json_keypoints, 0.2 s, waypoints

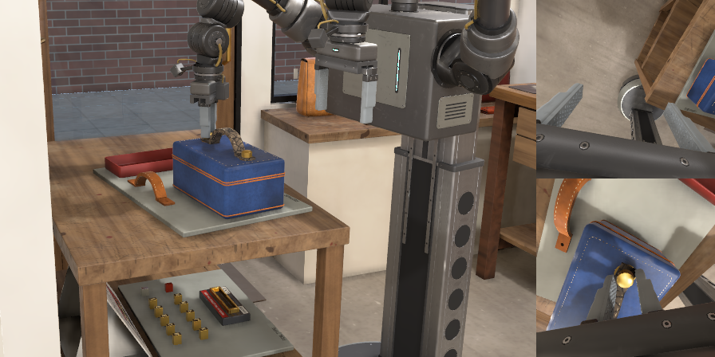R 494 -157 151, 0 0 -100, -79 -62 0, 27. L 505 311 292, 0 0 -100, 0 -100 0, 110. Base. Camera 1415 1323 586, -57 -77 -30, -81 59 2
{"right": {"points": [494.6, -157.0, 271.0, 512.8, -142.3, 151.0, 475.8, -171.3, 151.0]}, "left": {"points": [505.1, 310.9, 411.5, 505.1, 245.8, 291.6, 505.1, 375.8, 291.5]}, "base": [0.0, 0.0, 0.000]}

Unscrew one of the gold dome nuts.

{"right": {"points": [494.0, -156.8, 271.1, 517.0, -152.6, 151.1, 470.6, -160.5, 151.2]}, "left": {"points": [505.0, 310.8, 411.5, 505.0, 245.8, 291.6, 505.0, 375.8, 291.5]}}
